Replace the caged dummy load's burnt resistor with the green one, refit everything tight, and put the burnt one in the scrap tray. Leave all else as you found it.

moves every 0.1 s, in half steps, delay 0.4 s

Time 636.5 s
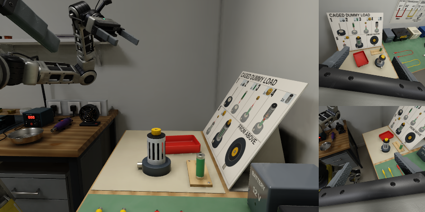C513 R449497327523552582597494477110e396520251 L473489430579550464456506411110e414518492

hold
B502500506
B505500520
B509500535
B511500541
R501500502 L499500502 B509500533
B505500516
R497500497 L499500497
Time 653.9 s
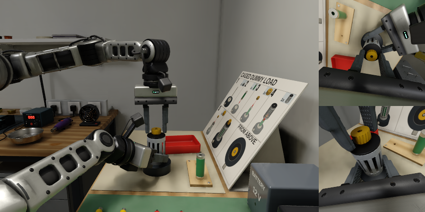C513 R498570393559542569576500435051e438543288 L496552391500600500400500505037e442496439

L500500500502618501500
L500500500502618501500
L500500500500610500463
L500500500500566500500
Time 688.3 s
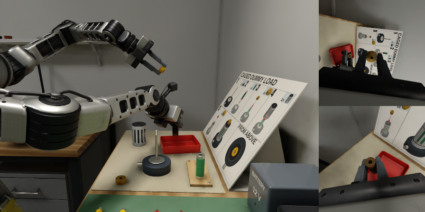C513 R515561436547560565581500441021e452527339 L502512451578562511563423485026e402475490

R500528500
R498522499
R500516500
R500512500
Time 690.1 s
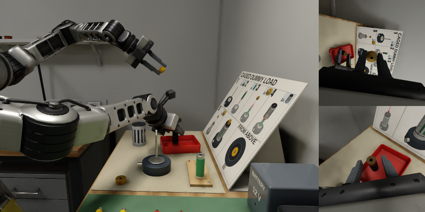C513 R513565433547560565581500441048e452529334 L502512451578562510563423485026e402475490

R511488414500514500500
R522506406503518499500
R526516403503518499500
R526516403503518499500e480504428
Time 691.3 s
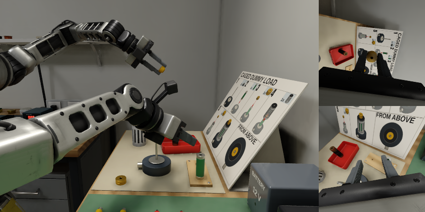C513 R517554381565557551562500421048e446527290 L502512451578562510563423485026e402475490

hold
R505506504
R510516508
R519530513
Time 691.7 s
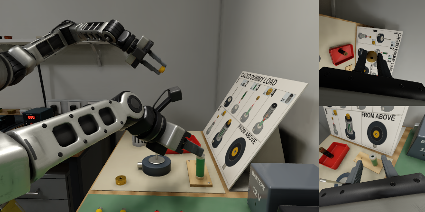C513 R519556372568556547557500418048e443528285 L502512451578562511563423485026e402475490

R524538515
R523538513
R519532511
R515528510e508506520
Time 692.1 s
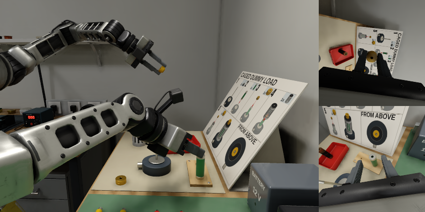C513 R520557373568556547557500418048e444529286 L502512451578562511563423485026e402475490

R515526510
R514522509
R508518507
R505508504
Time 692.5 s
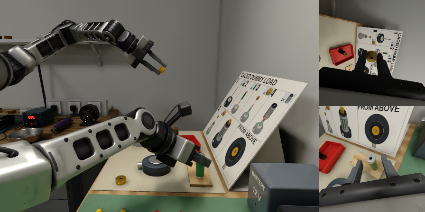C513 R525565376568556547557500418048e445533292 L502512451578562511563423485026e402475490

hold
R500500500
R500500500500500500460
R500500500500500500460
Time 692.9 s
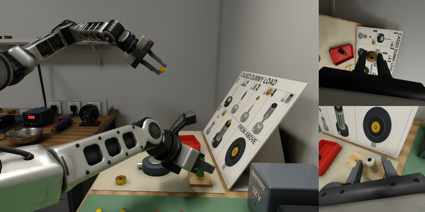C513 R528570378568556547557500418048e446534295 L502512451578562511563423485026e402475490

R500500500500500500460
R500500500500500500479
hold
hold
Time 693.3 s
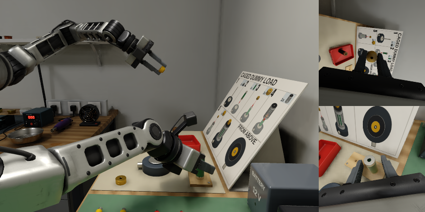C513 R528571378568556547557500418030e446534296 L502512451578562511563423485026e402475490

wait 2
R500488500
R500474500
R498450499
R495430502
R484418509500496500500
R470414517500492500500e507454488
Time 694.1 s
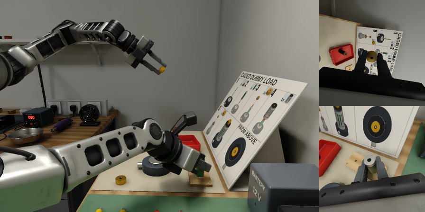C513 R528570378568556547557500418021e446534295 L502512451578562511563423485026e402475490

R454422526500488500500
R439432533500486500500
R430442540500482500500
R424452542500482500500
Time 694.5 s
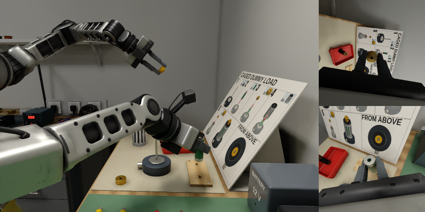C513 R527556379568556548558500418021e448528294 L502512451578562511563423485026e402475490

R428470539500486500500
R436486534500490500500
R457504524500494500500
R475518514
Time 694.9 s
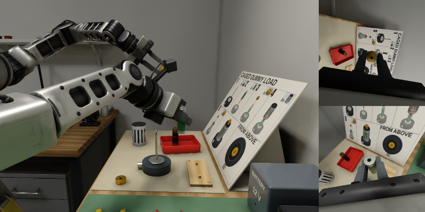C513 R514540386562556555566500425021e448520292 L502512451578562511563423485026e402475490

R489524507
R497522501
R500512500
R500504500
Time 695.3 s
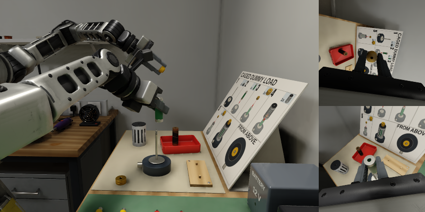C513 R500537393558556559572499431021e449520292 L502512451578562511563423485026e402475490

hold
hold
hold
R500502500
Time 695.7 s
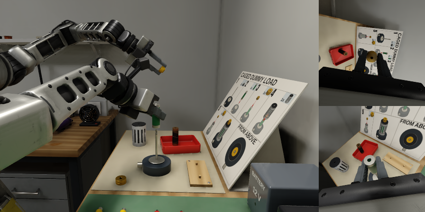C513 R499541394558556560572500431021e448522293 L502512451578562511563423485026e402475490

hold
R500506500
R500508500
R500510500e500498500
R500510500
R501508498
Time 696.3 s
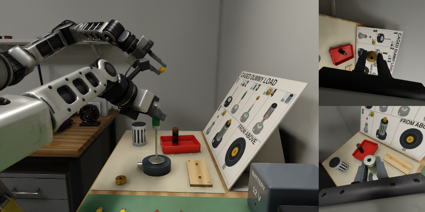C513 R499541394558556560572500431021e448523293 L502512451578562511563423485026e402475490

R501508498
R500508500
R500510500
R499510502
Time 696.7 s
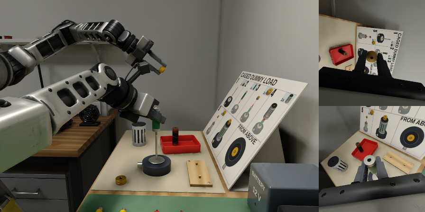C513 R499544394558556560572500431021e448523292 L502512451578562511563423485026e402475490

R500510500
R500510500
R500508500
R500504500
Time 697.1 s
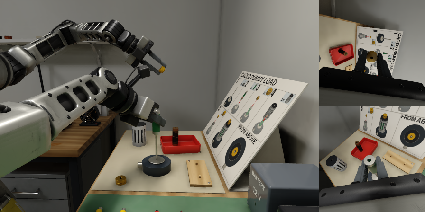C513 R499546394558556560572500431021e448524292 L502512451578562511563423485026e402475490

hold
hold
R500510500
R500524500
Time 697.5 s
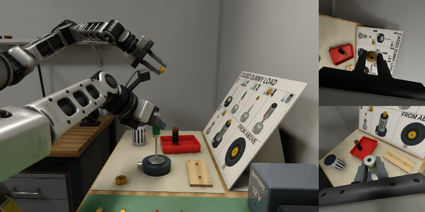C513 R499548394558556560572500431021e448525292 L502512451578562511563423485026e402475490

R500540500
R500550500
R500552500
R498548499
R498536499
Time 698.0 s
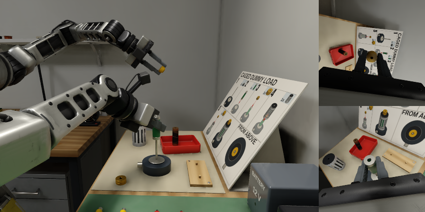C513 R499550394558556560572500431021e447527292 L502512451578562511563423485026e402475490

R500522500e498504499
R500514500
R500512500500500500527
hold
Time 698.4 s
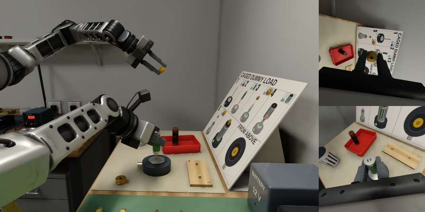C513 R499561394558556560572500431021e445533292 L502512451578562511563423485026e402475490

hold
hold
hold
hold
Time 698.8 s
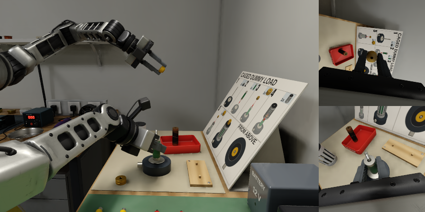C513 R499565394558556560572500431038e445534293 L502512451578562511563423485026e402475490

R495494492
R487484484
R474474473
R462470464500498500505
R450488456
R442510450500496500497
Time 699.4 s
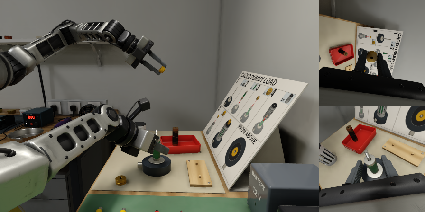C513 R498565393558556560572500431048e445534292 L502512451578562511563423485026e402475490

R433522445
R429526444500496500500e445496435
R432526447499494502500
R440524454
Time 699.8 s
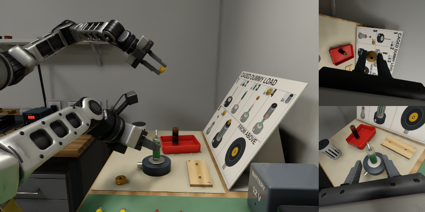C513 R490560386557556560573499431053e440532283 L502512451578562510563423485026e402475490

R457516467500498500500
R474510479500498500500
R488504491
R497502497
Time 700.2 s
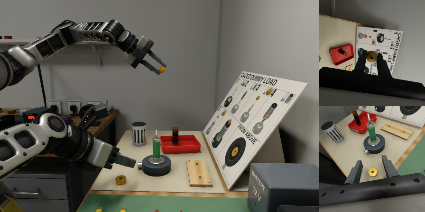C513 R475565374555556562575500434050e428532269 L502512451578562510563423485026e402475490

hold
hold
R504508506
R510518512
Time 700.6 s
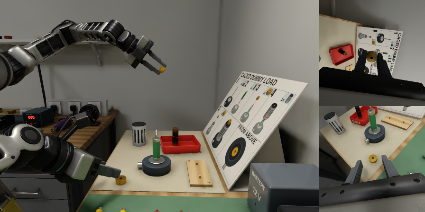C513 R468568368554556563576500435050e422531264 L502512451578562511563423485026e402475490

R515526516
R518530520
R516528519
R515522518
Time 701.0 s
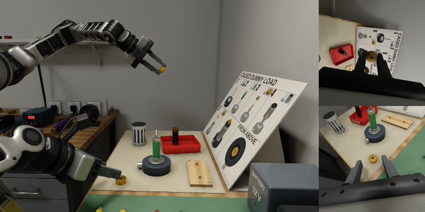C513 R469569369554556563576500435050e422532264 L502512451578562511563423485026e402475490

R513516516
R510514512
hold
hold
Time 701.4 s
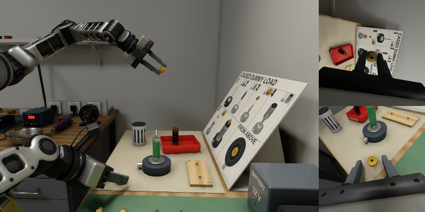C513 R473575373554556563576500435050e425537269 L502512451578562511563423485026e402475490

R500500500500500500460
R500500500500500500460
R500500500500500500465
hold
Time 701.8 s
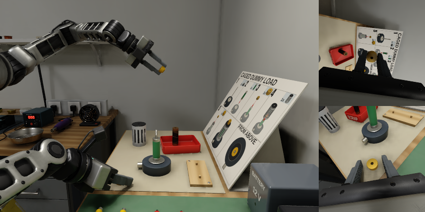C513 R475577375554556563576500435050e427539271 L502512451578562511563423485026e402475490

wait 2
R500488500
R500474500e508482496
R500452500e513470494
R502430501e515464495
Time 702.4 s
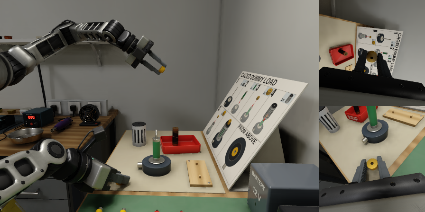C513 R475578375554556563576500435027e427539271 L502512451578562511563423485026e402475490

R509416505e521460501
R519412513e528460510
R534418528500502500500e541464528
R550428538500504500500e550466544
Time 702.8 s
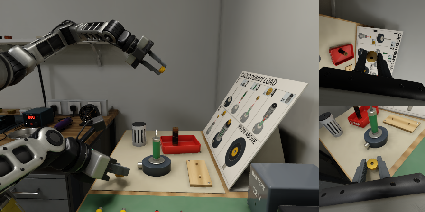C513 R475570375554556563576500435027e428536271 L502512451578562511563423485026e402475490

R560438546500506500500
R563448547501506498500
R558464545
R550482538500502500500
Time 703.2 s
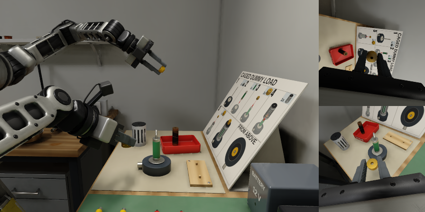C513 R480551380555556562575500434027e435527274 L502512451578562511563423485026e402475490

R537502527
R522518517
R509524505503502499500
R502522501
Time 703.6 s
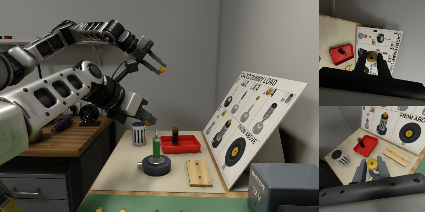C513 R493542390557556560573500432027e445522286 L502512451578562511563423485026e402475490

R500514500500500500500
hold
hold
hold
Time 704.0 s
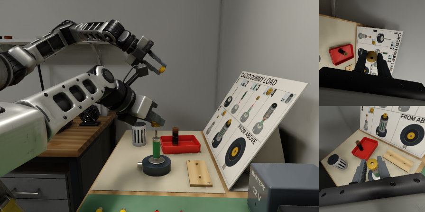C513 R498545393557556560572500431027e447524291 L502512451578562511563423485026e402475490

hold
R501500498
R499504497
R499508497
R500512500
R500512500
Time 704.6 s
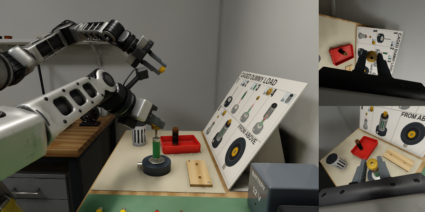C513 R498546393557556560572500431027e447525291 L502512451578562511563423485026e402475490

R500510500e500498500
R500510500
R500510500
R500512500
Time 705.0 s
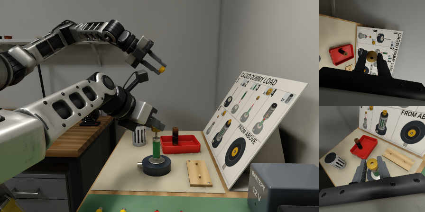C513 R498548393557556560572500431027e447526291 L502512451578562511563423485026e402475490

R500512500
R500512500
R500508500
R500506500
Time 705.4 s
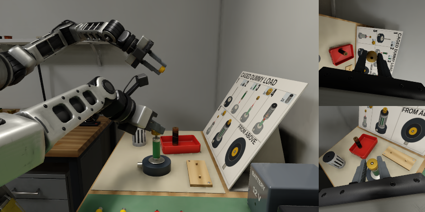C513 R498551393557556560572500431027e447526290 L502512451578562511563423485026e402475490

R500506500
R500508500
R500510500
R500510500
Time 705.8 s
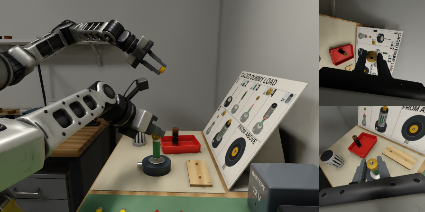C513 R498553392557556560572500431027e446528290 L502512451578562511563423485026e402475490

R500506500
hold
hold
R500502500500500500523
